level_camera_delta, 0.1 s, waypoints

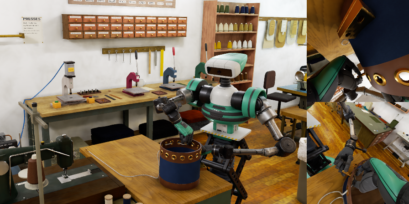R 189 664 1674, -2 97 26, 89 14 -43, 5, tips 15 32 124, 15 62 126, 6 44 70, -10 41 64, -22 40 58. L 213 679 1714, -78 -61 13, 56 -77 -30, 0, tips 15 -37 124, 16 -56 125, 6 -45 63, -10 -42 56, -22 -41 51. Base. Camera 1708, 0 25 97, 100 -2 0

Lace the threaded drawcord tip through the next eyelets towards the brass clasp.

R498490493500500500501t500500500i500500500m500500502r500500501l500500500 L513495520500500500501t501490497i502510496m500500500r500500500l500500500 B500500500
